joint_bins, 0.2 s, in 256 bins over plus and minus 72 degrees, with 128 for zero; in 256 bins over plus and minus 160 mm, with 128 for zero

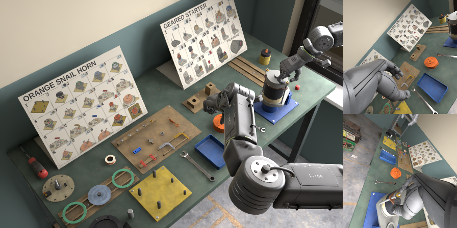R joints 101 49 -112 101 103 -41 -16, 530 -143 180, -1 -4 -100, 48 87 -4, 8, tips 15 25 90, 14 54 92, 5 38 53, -8 34 49, -18 34 43. L joints 124 61 -124 114 79 -51 42, 532 238 272, 0 0 -100, -97 26 0, 37, tips 13 -14 105, 20 -64 105, 6 -64 106, -8 -34 55, -18 -32 50. Torso joints 766. Base. Camera 23 863 1164, 51 -43 -74, -66 -75 -1

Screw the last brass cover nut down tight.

118 121 141 110 147 102 79 24 128 128 128 128 126 127 128 127 136 128 128 134 129 128 134 128 128 128 128 128 128 128 116 128 128 128 128 128 128 128 128 128 128 128 128 128 128 128 128 128 128 128
